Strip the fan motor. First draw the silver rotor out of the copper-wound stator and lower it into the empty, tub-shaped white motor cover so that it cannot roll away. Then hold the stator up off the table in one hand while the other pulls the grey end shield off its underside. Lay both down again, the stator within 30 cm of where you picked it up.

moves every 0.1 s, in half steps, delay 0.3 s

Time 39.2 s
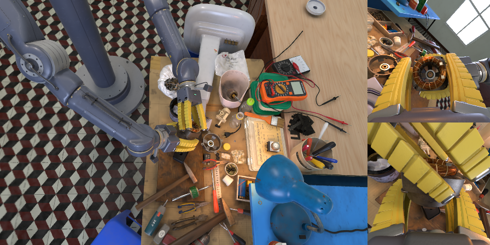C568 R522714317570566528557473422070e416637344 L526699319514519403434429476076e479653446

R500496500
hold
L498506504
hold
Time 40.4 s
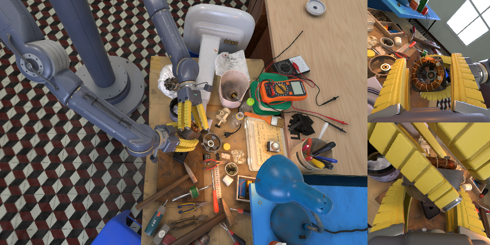C568 R521714317570566528557473422069e416637344 L526699319515519403434429476095e479652445

hold
hold
L500500500500500500460
R500496500 L500502500500500500460
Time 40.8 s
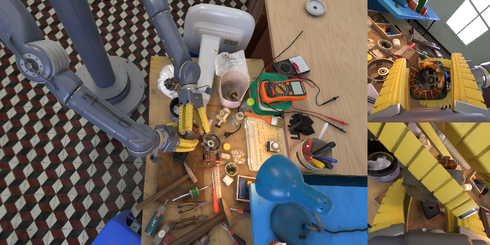C568 R521714317570566528557473422069e416637344 L527698315514519403433429477095e480646438

L500500498500500500460
hold
hold
L498498500500500500460
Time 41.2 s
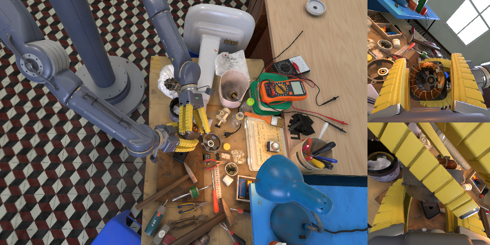C568 R521714317570566528557473422069e416637344 L527699315514519403433430476095e480645437

L496498498498500500460
R502498500500502500500 L496498498498500502490
L496498498500500502490
L496498498500500502490
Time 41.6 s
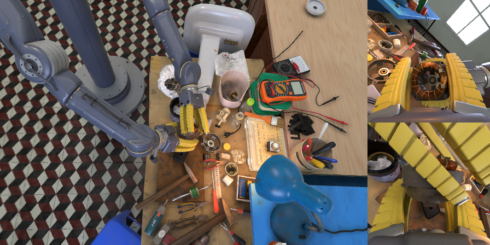C568 R521714317570565529557473422069e415637344 L528699315514519403433430476077e480645437

hold
hold
hold
hold
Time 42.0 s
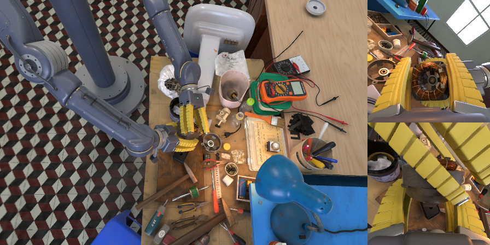C568 R521714317570565528557472422069e415638344 L527699315514519403433430477076e480645437

hold
hold
hold
hold
hold
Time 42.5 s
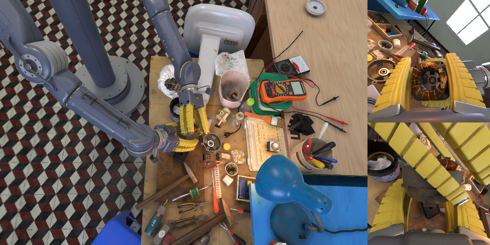C568 R521714317570565528557472422069e415638344 L527699315514519403433430477076e480645437

L496498498500500502510
hold
hold
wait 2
L498500498
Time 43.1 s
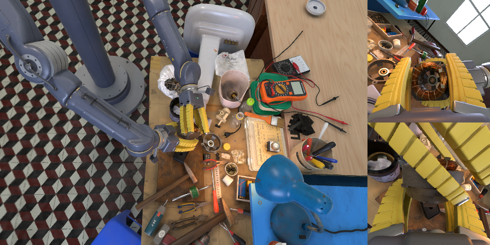C568 R521714317570565528557472422069e415638344 L527699315514519403433430477076e480646437

hold
hold
L498498498
L496494498
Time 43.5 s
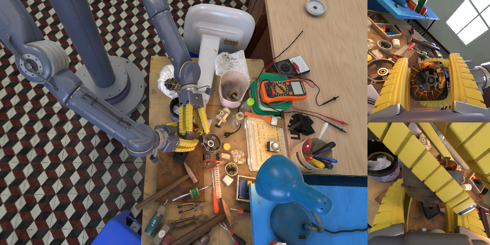C568 R521714317570565528556473422069e415638344 L527698315514519403433430477089e480645437

L492492499
L492494499
hold
hold
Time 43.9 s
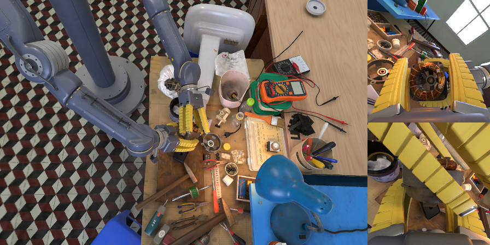C568 R521714317570565528556473422069e415638344 L527698315514519403433430477089e480646438

hold
L496496496
L494494496
hold
L494496496
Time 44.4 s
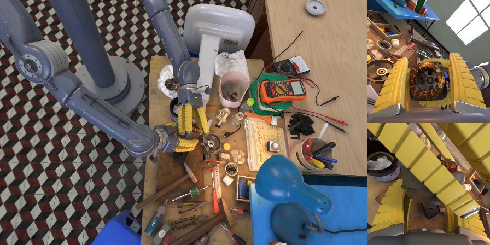C568 R521714317570565528557473422069e415638344 L526698315514519403433430477089e479647439

hold
hold
hold
hold
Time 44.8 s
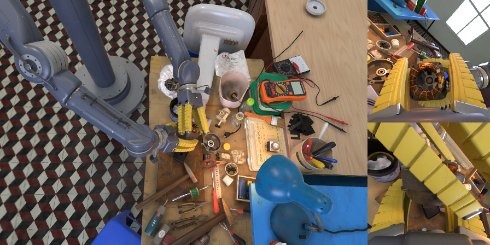C568 R521714317571565528556472422068e415638344 L526697315514519403433430477089e479648440

hold
hold
hold
L496498496
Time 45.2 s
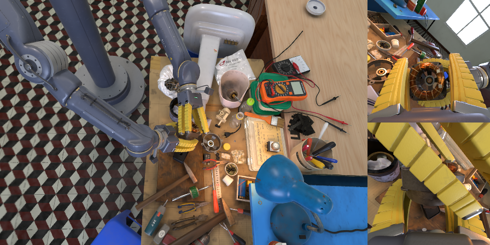C568 R521714317571565528556472422068e415638344 L526697315514519403433430477089e479648440

L500504498497502508500
L502508500495502512500
L500506500495502510500
hold
hold
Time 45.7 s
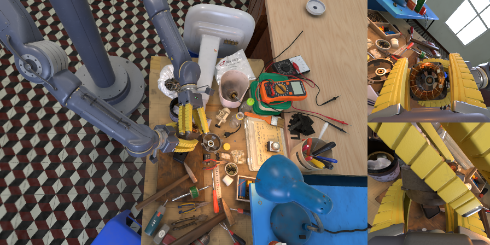C568 R521714317570565528556473422069e415638344 L527698315512518402435427479089e480645437

hold
L498500498500498502460
L498500498500498502460
L498500500500500502460
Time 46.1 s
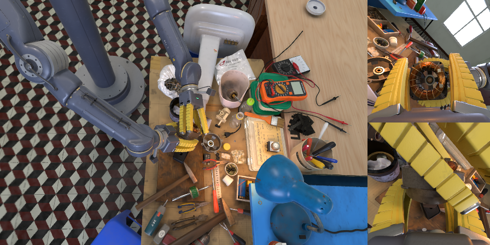C568 R521714317570565528556473422069e415638344 L527698315511517402436425480089e481643435

L498500500
hold
L496498496498498500460
L494498496498500502490
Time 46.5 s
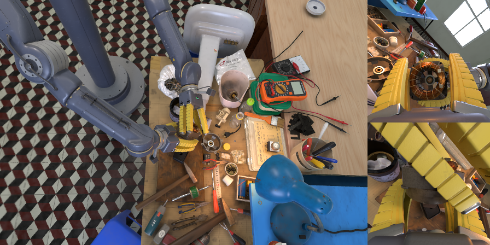C568 R521714317570565528557473422069e415638344 L527698315511517402437425479083e481643436

L496498496500500502490
L496498496500500502490
hold
hold
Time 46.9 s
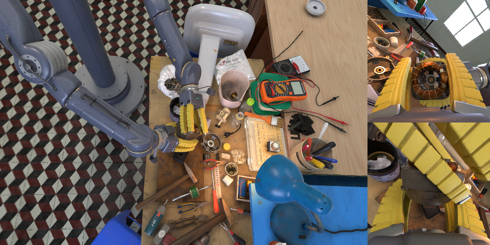C568 R521714317571565528556472422068e414638344 L527699315511517402437425480076e481643435

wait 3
R502498500 L496496498
R502500500502500500500 L498494500500502502500
R498502498502500498500 L498494504
R496504494502500498500 L498492506502504504500
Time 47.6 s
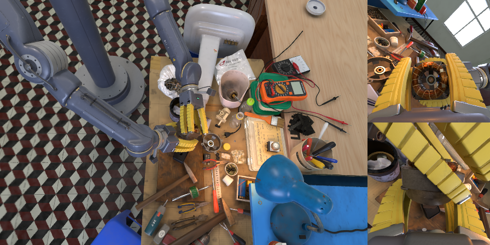C568 R521714317571565528556472422068e415638344 L527699315512517402437426479076e481643435

L499492508
R493506490504502500500 L502492506502504506500
hold
hold
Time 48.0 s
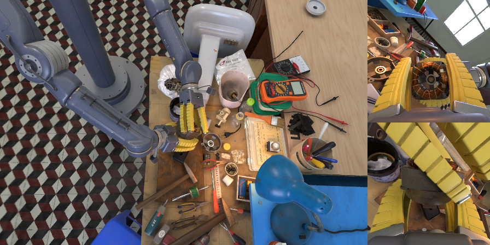C568 R521713317572563529557471423069e415638344 L527698316511518402436426479076e481646438

R493506488 L502494504
hold
hold
R493504488502504502500
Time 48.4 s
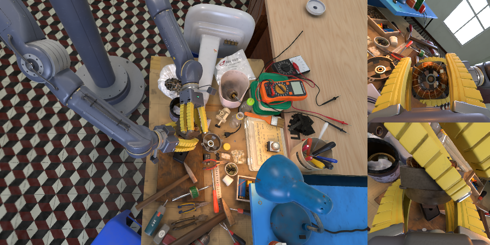C568 R521713318572563530557471423069e416638345 L527698316510518402436426480076e481646439

hold
hold
hold
hold
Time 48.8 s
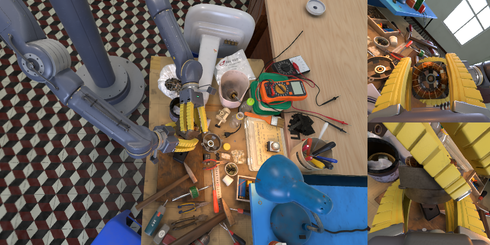C568 R521714317572563530557472423068e416637345 L526698316510518402436426480076e481647440

R495504492 L504498500
R497502492500504504500 L502498496500498502500
R498502494 L502498496
hold
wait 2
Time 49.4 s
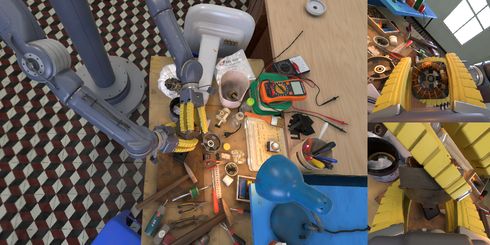C568 R521714317571564530558472423068e417637345 L526698316509518402436425480076e481646439

hold
hold
hold
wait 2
R498502496 L502498500
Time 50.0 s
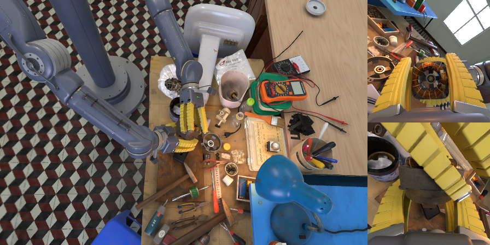C568 R521714317571564530558472423068e417637345 L527698316510518402436425480076e481646439

R496502494 L504496500
R494504494502502500500 L504494500500500502500
R491506493502502498500 L506494502
R489508493 L506494502502500502500
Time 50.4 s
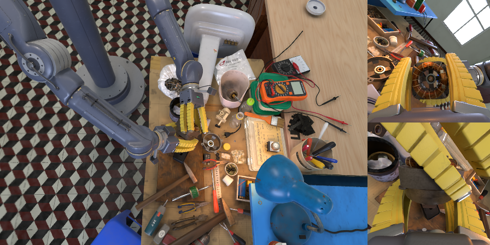C568 R521714317571564530558472423068e417637345 L527698316510518402436426480076e481646439

R487510491 L506494502
L508494501
hold
hold
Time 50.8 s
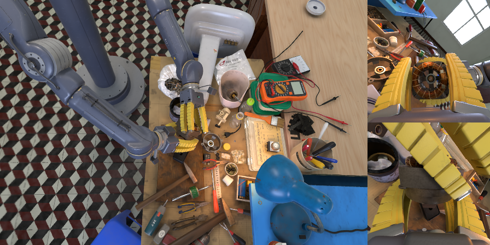C568 R521713317571563531557472423068e417637345 L527698316510518402436426480076e481646439

hold
hold
hold
hold
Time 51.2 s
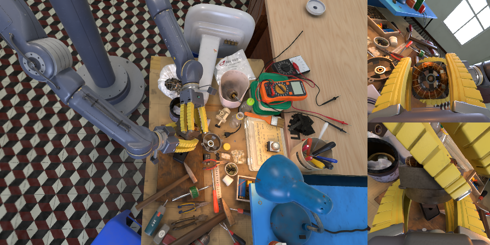C568 R521713317571563531557472423068e418637345 L527698316510518402436426480076e481646439

hold
hold
L508494501502502502500
R487512489502502500500 L510492503
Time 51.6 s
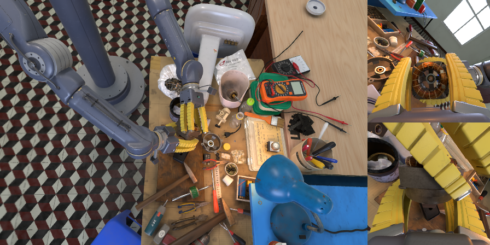C568 R521713317571563531557472423068e418637345 L527698316510518402436426480076e481646439

hold
hold
R490508497498500500490
R490508497498500500490
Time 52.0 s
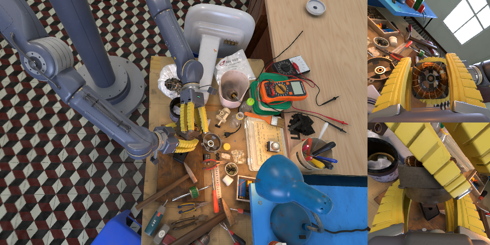C568 R521714316572562531557473422067e420635346 L527697316509518402436425480076e482646439

R490508497498500500490
hold
hold
R492506499500500500490
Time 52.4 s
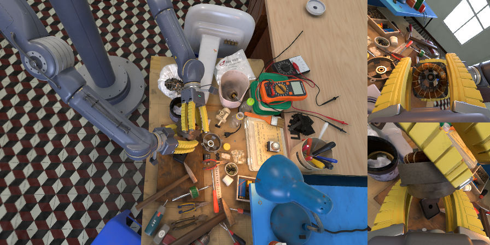C568 R521714316572562530557472422069e419636345 L528697317509519402437425480076e482646440

R492506497500500500490
R492506497500500500490
R490506497498500500490
hold
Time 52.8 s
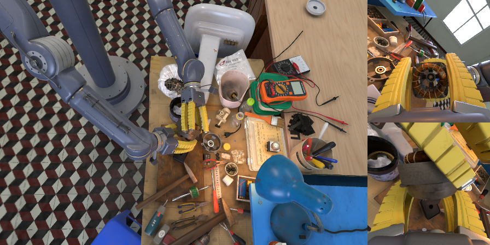C568 R521714316572563531557473422059e419636346 L527697317508519402437425481076e482646440

hold
R492504495
L506498498
hold
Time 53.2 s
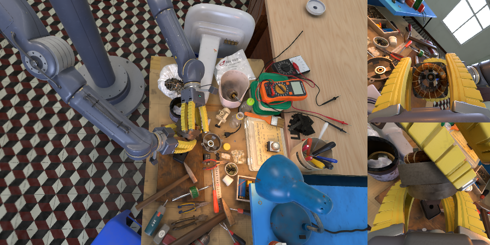C568 R521714316571563531557473422057e420636346 L527697317508518402437425481076e482646440

hold
hold
hold
hold
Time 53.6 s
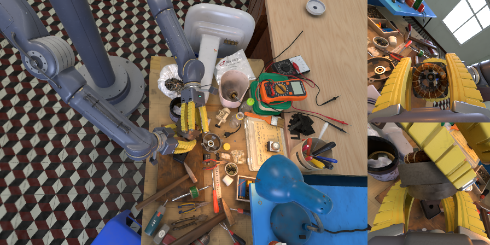C568 R521714316571563531557473422057e420635345 L527697316508518402437425481076e482646440

hold
hold
R496502498 L504500498
L502500498
R498500500
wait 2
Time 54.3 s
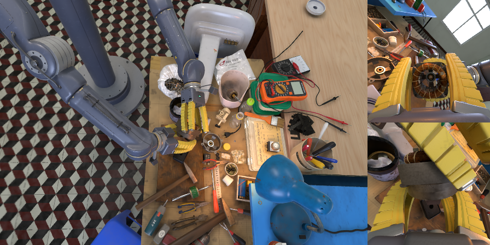C568 R521714316571563531557474422057e420635346 L527697316508518402437425481076e483646440

L502502496500496500518
hold
hold
L502500498
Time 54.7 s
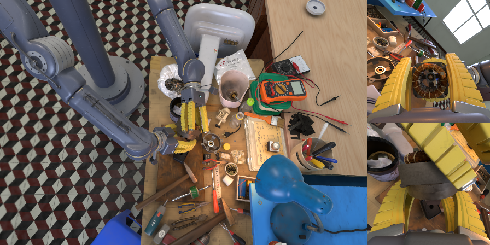C568 R521714316571563531557474422057e419636345 L527697317508518402437425481076e482646440

hold
R498496498500500500500
hold
R498496498
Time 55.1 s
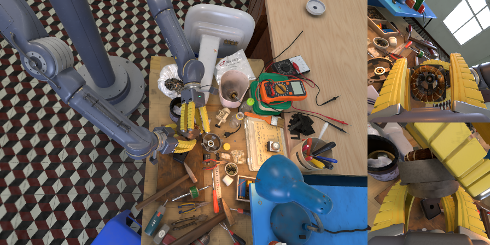C568 R521715317571563530557472423057e418637345 L527697316509518402437425480096e482646439

hold
L498502502
L494502504496498498500
L487504511490496499500
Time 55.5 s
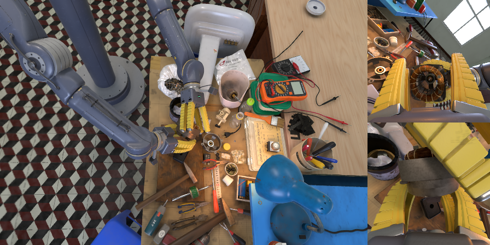C568 R520715317571564530557472423056e418637345 L527697316509518402437425480096e482646439

L479506516486492497500
R502498502502500500460 L479504514486492499500
R504496502502502500460
R508494501502502500460
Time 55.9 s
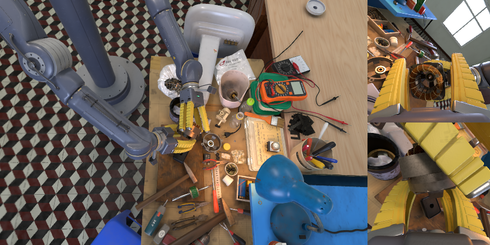C568 R520715316571564530557472423057e417637345 L527698317511516402437425481096e480648441

R504498502
R504498502500500500490
R504498502500502500490
R504498504500502500490 L496498498
